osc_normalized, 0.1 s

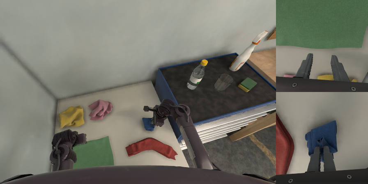R 447 -95 876, 6 22 -97, 100 -7 4, 6. L 319 327 884, 19 9 -98, -26 97 4, 38. Base. Head 0 54. Camera 126 0 1644, 58 0 -81, 0 -100 0

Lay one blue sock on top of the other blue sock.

[-0.006, -0.012, -0.037, -0.014, 0.000, 0.000, 0.88, 0.000, 0.000, 0.000, 0.000, 0.000, 0.000, 0.32, 0.000, 0.000, 0.000, 0.000, 0.000]
